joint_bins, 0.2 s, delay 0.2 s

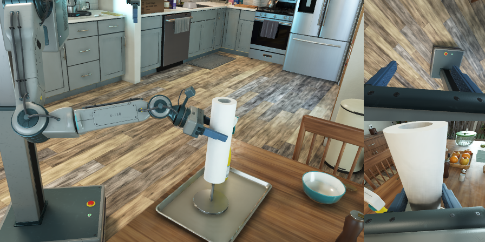R joints 7 45 93 15 -32 31, 678 -576 284, 92 -23 -31, -24 -97 0, 60. L joints -17 144 122 132 -49 24, 450 377 470, 0 0 -100, 0 -100 0, 110. Torso joints 852. Camera 379 -1378 728, 18 88 -44, 98 -17 6

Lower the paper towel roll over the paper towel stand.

128 122 119 125 137 125 127 128 128 128 128 128 128 255 128
